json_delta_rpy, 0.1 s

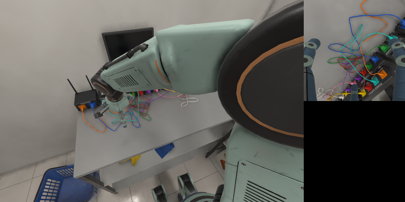R 446 197 160, 33 -1 -94, 94 0 33, 142, tips 0 -82 147, 71 41 147, -71 41 147. Base. Head -21 47. Camera 57 182 603, 64 -24 -73, -35 -94 0

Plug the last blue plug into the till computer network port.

{"done": true}
